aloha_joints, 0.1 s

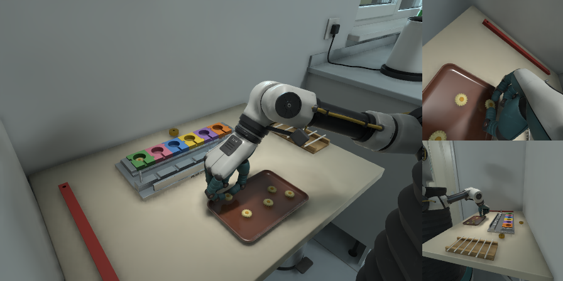R joints -6 15 113 36 -74 -32, 389 -228 17, 0 0 -100, 78 62 0, 5, tips 18 31 106, 18 60 108, 6 43 70, -10 41 62, -22 39 56. Torso joints 426. Base. Camera 387 199 425, 7 -85 -53, -99 -10 2
[-0.104, 0.270, 1.970, 0.620, -1.296, -0.564, 0.06, 0.018, 0.031, 0.106, 0.018, 0.060, 0.108, 0.006, 0.043, 0.070, -0.010, 0.041, 0.062, -0.022, 0.039, 0.056, 0.426, 0.000, 0.000, 0.000]

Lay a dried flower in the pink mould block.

[-0.049, 0.327, 2.000, 0.654, -1.350, -0.486, 0.04, 0.018, 0.032, 0.105, 0.018, 0.057, 0.107, 0.006, 0.043, 0.070, -0.010, 0.041, 0.062, -0.021, 0.039, 0.057, 0.426, 0.000, 0.000, 0.000]
